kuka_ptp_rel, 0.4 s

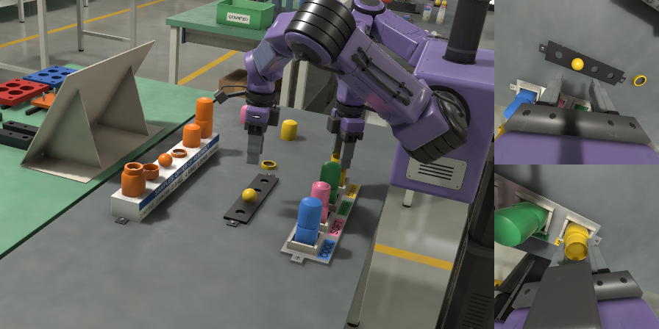R joints 109 35 70 141 -62 -86 92, 267 -70 85, 0 0 -100, 59 -80 0, 39. L joints 134 29 46 114 -38 -72 -86, 436 116 134, 0 0 -100, 21 -98 0, 52. Torso joints 704. Base. Camera 69 1294 682, 28 -86 -42, -93 -35 9

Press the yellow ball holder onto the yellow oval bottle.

R: PTP_REL {A1 0.02, A2 0.00, A3 0.01, A4 0.04, A5 0.00, A6 0.00, A7 0.05}
R: GRIP(26.9)
L: PTP_REL {A1 -6.85, A2 -3.19, A3 -3.30, A4 -0.68, A5 -9.08, A6 8.88, A7 0.51}
